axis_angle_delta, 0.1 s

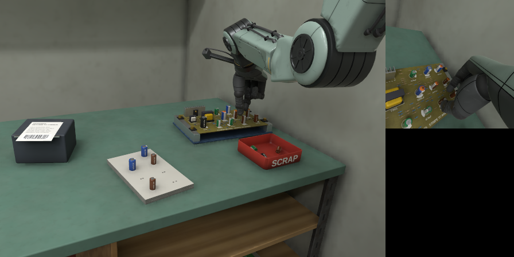R 684 -151 863, 3 -3 -100, 61 -79 5, 11, tips 19 35 148, 21 78 150, 8 51 83, -13 50 75. Camera -141 365 1177, 85 -36 -38, -37 -93 5

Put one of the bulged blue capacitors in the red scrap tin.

position: 2.1 2.2 1.8; rotation: 0.00 0.12 0.99 4.0; gripper: 1.2; thumb: 0.0 0.0 0.0; index: 0.0 0.0 0.0; middle: 0.0 0.1 0.5; ring: 0.0 -0.2 0.5
